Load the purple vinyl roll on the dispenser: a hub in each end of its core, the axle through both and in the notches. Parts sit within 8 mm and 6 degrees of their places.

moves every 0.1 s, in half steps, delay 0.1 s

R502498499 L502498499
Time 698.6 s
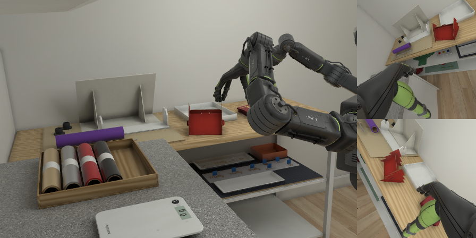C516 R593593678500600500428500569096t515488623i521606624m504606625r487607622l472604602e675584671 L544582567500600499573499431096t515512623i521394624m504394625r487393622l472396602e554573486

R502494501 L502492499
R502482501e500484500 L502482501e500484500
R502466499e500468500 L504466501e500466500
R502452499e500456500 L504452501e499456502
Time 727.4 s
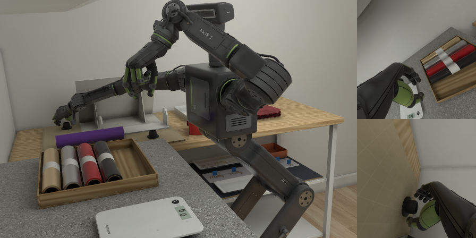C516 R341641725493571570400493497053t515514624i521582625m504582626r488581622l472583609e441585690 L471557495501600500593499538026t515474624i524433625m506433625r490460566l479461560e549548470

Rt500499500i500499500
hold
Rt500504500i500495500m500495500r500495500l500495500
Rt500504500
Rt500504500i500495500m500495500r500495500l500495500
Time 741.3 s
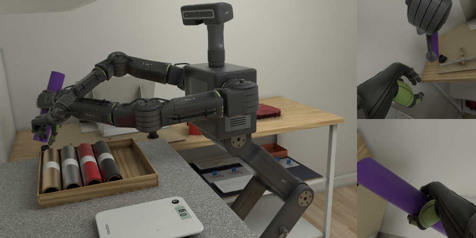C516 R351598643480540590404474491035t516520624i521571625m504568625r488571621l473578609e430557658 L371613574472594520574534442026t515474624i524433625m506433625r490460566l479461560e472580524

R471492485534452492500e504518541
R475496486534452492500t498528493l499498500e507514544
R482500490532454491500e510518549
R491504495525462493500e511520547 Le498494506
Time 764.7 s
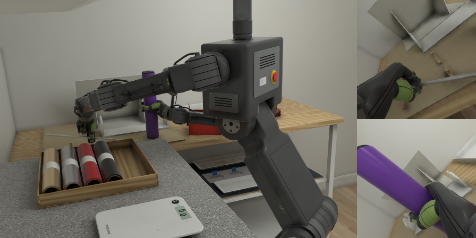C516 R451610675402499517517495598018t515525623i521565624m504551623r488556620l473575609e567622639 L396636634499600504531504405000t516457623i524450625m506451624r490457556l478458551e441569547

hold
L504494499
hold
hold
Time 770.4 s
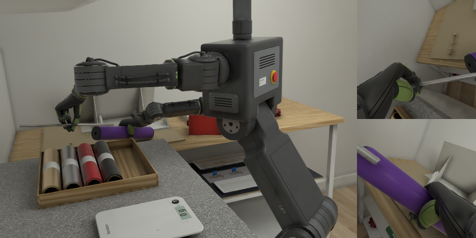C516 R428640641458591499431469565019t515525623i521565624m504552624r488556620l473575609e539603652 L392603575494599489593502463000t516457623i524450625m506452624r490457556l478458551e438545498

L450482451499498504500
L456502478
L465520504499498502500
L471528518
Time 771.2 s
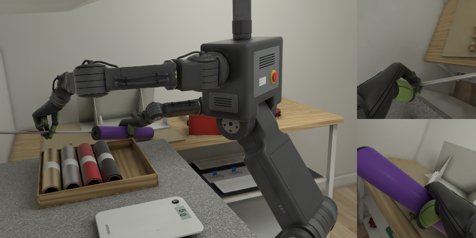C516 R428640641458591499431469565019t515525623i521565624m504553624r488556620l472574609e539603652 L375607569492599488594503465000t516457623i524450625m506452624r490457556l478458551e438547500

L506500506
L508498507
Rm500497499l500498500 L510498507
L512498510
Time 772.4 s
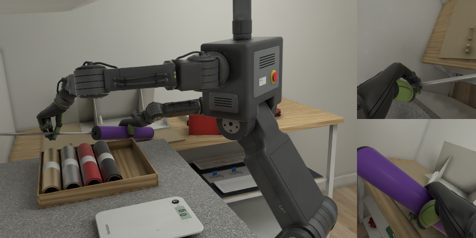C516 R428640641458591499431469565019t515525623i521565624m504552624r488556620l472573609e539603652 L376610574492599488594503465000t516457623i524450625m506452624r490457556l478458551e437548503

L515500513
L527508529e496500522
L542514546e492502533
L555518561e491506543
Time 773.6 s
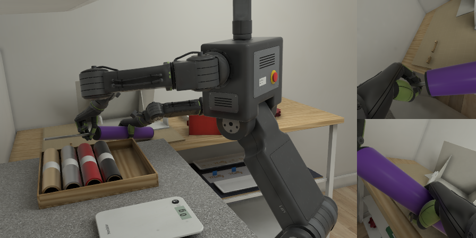C516 R428640641458591499431469565019t515524623i521565624m504552624r488556620l472573609e539603652 L402622603497600494594501465000t516457623i524449625m506452624r490457556l478458551e434554523

Lt500503500i500497500m500497500
Lt500505500i501494500m500495500
Lt499516501i501487501m500486501r500502504l500502504
Li500486500m500483501r500501504l500501503
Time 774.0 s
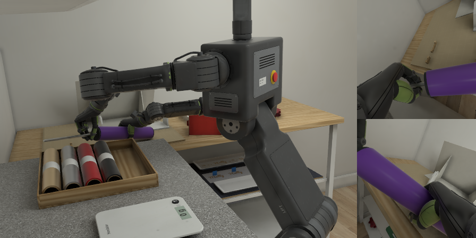C516 R428640641458591499431469565019t515524623i521565624m504552624r488556620l472573609e539604652 L402622603498600495594500465001t516462623i525444625m506447624r490457556l478458551e434554522

Li499489500m500487501r500500505l501502505
Lt500504501i499495500r500501505l501500503
Lt500502500r500501505l500500503
Lr500501503l500500502
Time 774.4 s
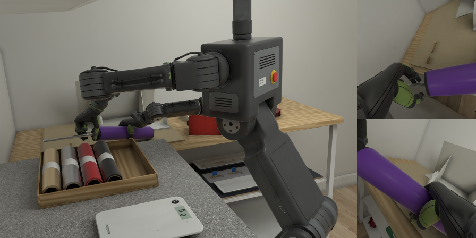C516 R428640641458591499431469565019t515524623i521565624m504552624r488556620l472573609e539604652 L402622603498600495594500465028t515475624i524431625m506431625r490459563l478460557e434554522

Rt500523494l501499500 Lr500500502
L501494496l501500501
L487480481503504497500l501500501e500486481
L470464462511506493500e501480448
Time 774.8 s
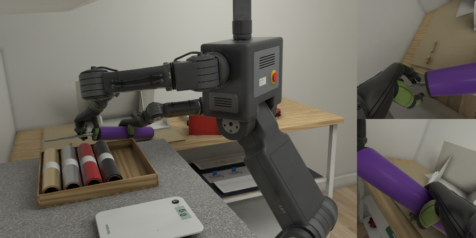C516 R428640641458591499431469565019t515525623i521565624m504552624r488556620l473574609e539604652 L402622603498600495594500465029t515475624i524431626m506431625r490460565l478460558e434554522

Re498498501 L450458439521512487500l500501501e509486417
L438460423529518480500
L432462421534520477500
L435474424534520477500
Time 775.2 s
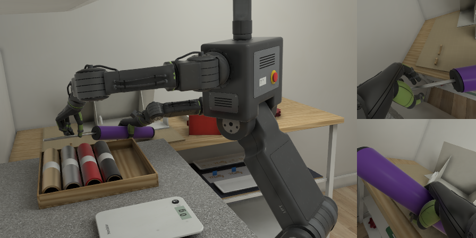C516 R428640641458591499431468565019t515525623i521565624m504552624r488556620l473574609e539603652 L390613589511599511589495455029t515475624i524431626m506431625r490460566l478461559e436551505

L438480429534520479500
L439486433534520479500
L447494440531518480500
L459500450528516483500
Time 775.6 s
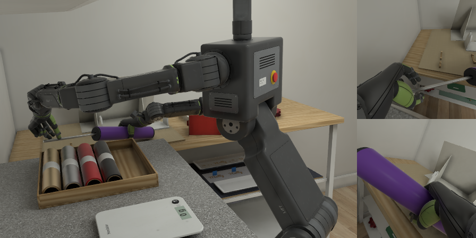C516 R428640641458591499431469565019t515525623i521565624m504552624r488556620l473574609e539604652 L377610576529591530581494442029t515475624i524431626m506431625r490460566l478461560e439556496

L473502465521512487500
L492498485510506495500
L503496497
hold
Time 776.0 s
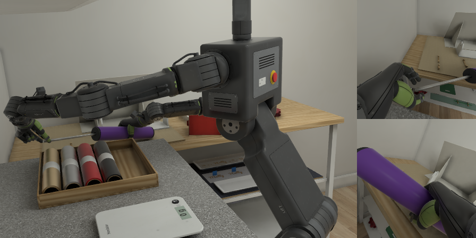C516 R428640641458591499431469565019t515525623i521565624m504552624r488556620l473574609e539604652 L371610569540582541575496434029t515475624i524431626m506431625r490460566l478461560e438562502

Rt502523494r500499500
hold
hold
hold
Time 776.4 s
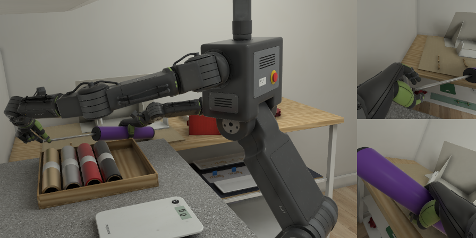C516 R428640641458591499431469565019t515525623i521565624m504552624r488556620l473574609e539604652 L371610568540582541576496435029t515475624i524431626m506431625r490460566l478461560e438562502

hold
L511496505
L515498507
L517500507500498500500
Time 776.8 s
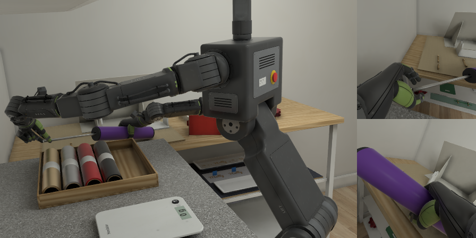C516 R428640641458591499431469565019t515525623i521565624m504552624r488556620l473574609e539604652 L371610569540582541575496434029t515475624i524431626m506431625r490460566l478461560e438562502

L515500507502498499500
L511498503
hold
hold
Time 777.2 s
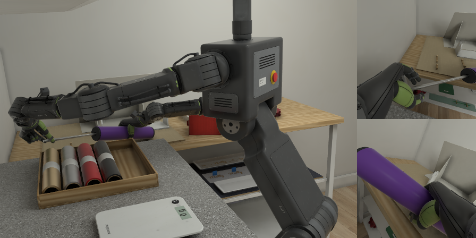C516 R428640641458591499431469565019t515525623i521565624m504552624r488556620l473574609e539604652 L374611570540581542576496435029t515475624i524431626m506431625r490460566l478461560e439562500

Lt500496500i500506500m500504500
hold
Li500506500m500505500
Lt500497500i500506499m500505500
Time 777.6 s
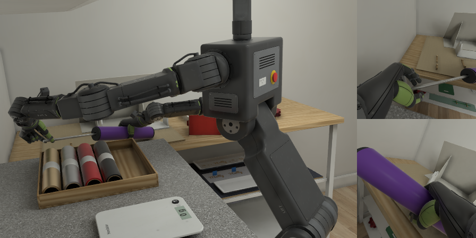C516 R428640641458591499431469565019t515525623i521565624m504552624r488556620l473574609e539604652 L374611570540581542576496435021t515472624i524436626m506435625r490460566l478461560e439562500

Lt500497500i500506500m500505500
Lt500497500i500505500m500505500
Lt499497500i500505500m500505500
Lt499497500i500506500m500505500
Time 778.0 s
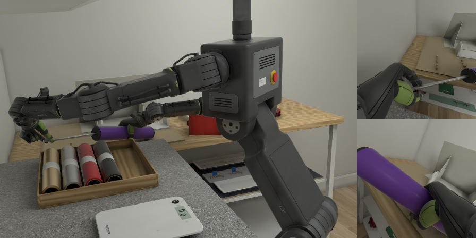C516 R428640641458591499431469565019t515525623i521565624m504552624r488556620l473574609e539604652 L373611570540581542576496435012t516469624i524443626m506441625r490460566l478461560e439562500

Lt500496500i499505500m500505500
Lt500496500i499504500m500505500
Lt500499500i499502500m500501500
Lt501493498i499504498m500503498r500500499l501500499
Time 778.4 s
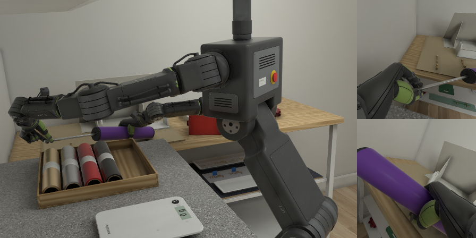C516 R428640641458591499431469565019t515525623i521565624m504552624r488556620l473574609e539604652 L373611570540581542576496435005t515467625i524448626m506446626r490460566l478461560e439562500

Lt502486495i498507497m499506496r500500497l501500497
Lt502483494i498508497m499508496
L506496502i498508497r500500497l501499497
L511494512497500503500t501484495i498509497m500509496r500500497
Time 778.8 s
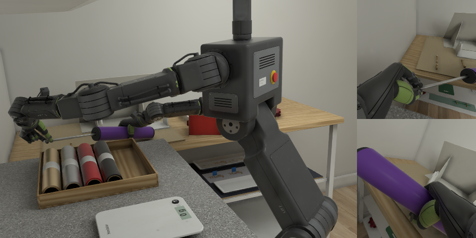C516 R428640641458591499431469565019t515525623i521565624m504552624r488556620l473574609e539604652 L374611570540581542576496435002t515464624i523449626m506446625r490460563l479461557e439562500

L518490522494502506500i498508497l501499498
Rl499499500 L531486537491502508500r500500497l500500498
L538488547489502509500
L548498556t501489497i500503499m499507496r500499497l500500498
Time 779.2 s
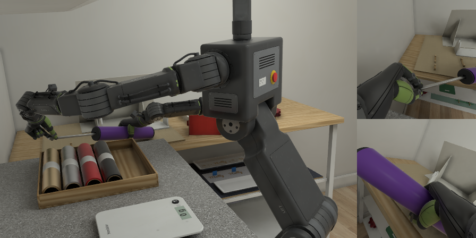C516 R428640641458591499431469565019t515525623i521565624m504552624r488556620l472573609e539604652 L378610576537585537576496435001t515464624i523451625m507446626r490460560l479460554e439560498

L551510558i500502499l500499498
L546514548t500489496r500499498
L534510533m499508496r500499498l500499499
L520504517l500499499
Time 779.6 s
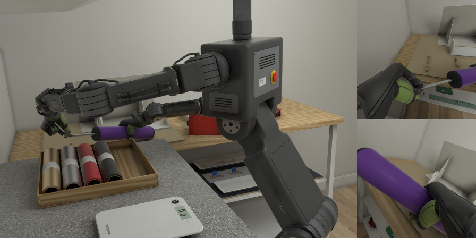C516 R428640641458591499431469565019t515525623i521565624m504552624r488556620l472573609e539604652 L387612587536586535575496434001t515464624i524451625m507445626r490459557l478459552e439560498

hold
Lr500499499
hold
L503496503
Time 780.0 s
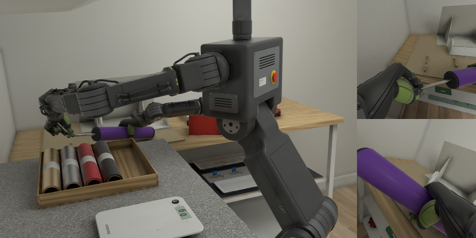C516 R428640641458591499431469565019t515525623i521565624m504552624r488556620l472573609e539604652 L388613588536586535575496434001t515464624i524451625m507445626r490458556l478458551e439560499

L509496513
L518496524
L527502533
L535508538499500502500
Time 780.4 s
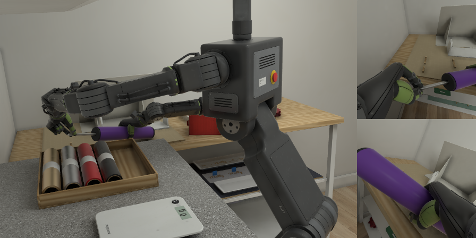C516 R428640641458591499431469565019t515525623i521565624m504552624r488556620l472573609e539604652 L390613592536586536575496434001t515464624i524451625m507445626r490457556l478458551e438560500

L538512539e495498517
L540512539i499502499m498509495
L540510541
L538510539
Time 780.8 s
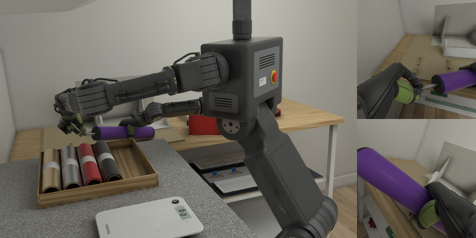C516 R428640641458591499431469565019t515525623i521565624m504552624r488556620l472573609e539603652 L396615600535587535575496434001t515464624i524451625m507445626r490457556l478458551e438560503

L532508533
L523506522
Rm500499500l501498500 L514502510
hold
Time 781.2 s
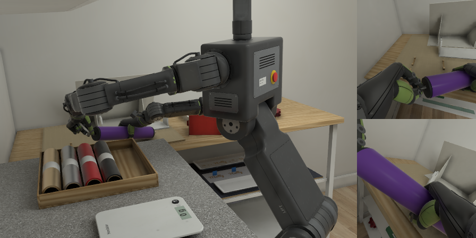C516 R428640641458591499431469565019t515525623i521565624m504552624r488556620l472573609e539603652 L403618607535587535575496434001t515464624i523451625m505445626r490457556l478458551e437561506

hold
Lt500488496m500510495
R504492501 Lt500487496
R505486504503500497500m501497499 Lm500511494
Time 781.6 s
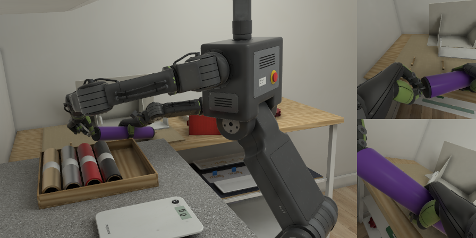C516 R428640641458591499431469565019t515525623i521565624m504553625r488556620l473573608e539603652 L403618607535587535575496434001t515464624i523451625m505445626r490457556l478458551e437561506

R507476504509502492500 Li499503499
R508464507514502488500 Lt500486495
R510456507517500484500
R508454507517500484500 Lm500512494
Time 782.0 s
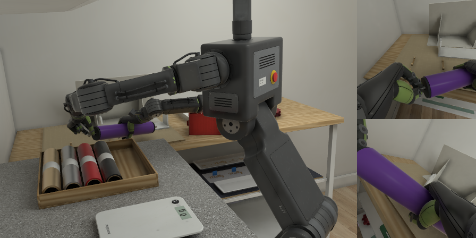C516 R429636642465593507429468563019t515525623i521565624m504552625r488556620l473573608e537601652 L403618607535587535575496434001t514464624i523451625m506445626r490457556l478458551e437561506

R507458504515500486500 Lt500489496i500502499m500509495
R506468502509500490500 Lt500496499i500501500m499503498
R506478502504500495500 Lt500501500i500498500m499499500
R504486501 Lt500503500i500496500m499497500
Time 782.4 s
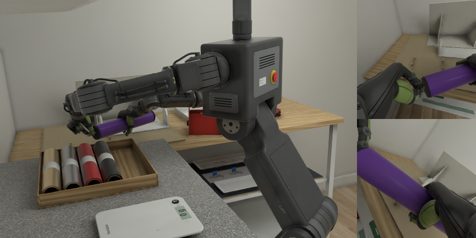C516 R431630643473595516426469559019t515525623i521565624m504552625r488556620l473573608e533597653 L403618607535587535575496434002t514464624i523451625m506444626r490457556l478458551e437561506

L502496499t500505500i501492501m500495500
L495490490t501517500i502475501m500487499r500500503l500501504
L486480479t501514500i500476500m500483499r500501503l500501503
L476470468i499483499m500488500r500502507l501502506
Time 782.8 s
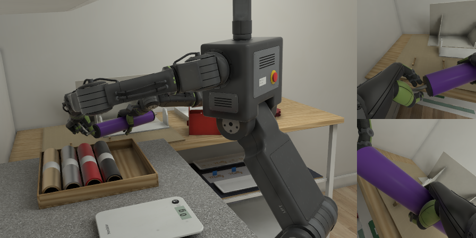C516 R430629644473595516426469559019t516525623i521565624m504552625r488556620l473573608e532596653 L402617605535587535575496434027t515476624i525434626m506434625r490458557l478459553e437560506

R503490503500502500500 L471462464i499495500r500501504l500501503
R505464518502506501500 L479446487497502503500i500501500r500500504l500500503e497478503
R505438537501508502500 L491434516493506508500r500500502l500500502e491468524
R505438560501514504500e497472524 L493438544490510514500i500501500r500500502l501501502e487470550
